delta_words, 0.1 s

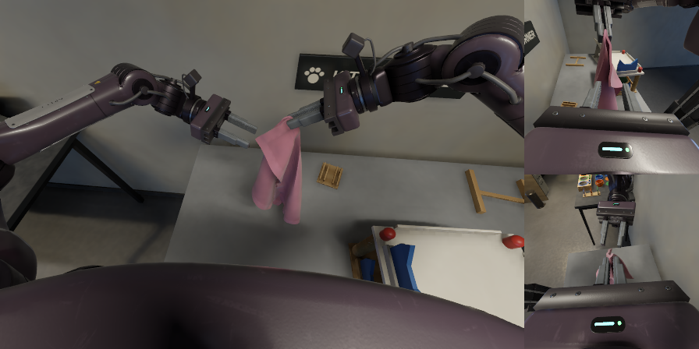R 66 322 329, -81 58 11, 13 0 99, 6. L -33 385 343, 91 25 -35, -36 0 -93, 38. Base. Camera 878, 0 85 52, 100 0 0

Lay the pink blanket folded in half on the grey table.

R right 0 tipaway 0 open 1 L right 17 down 4 near 7 tipaway 0 B500500500
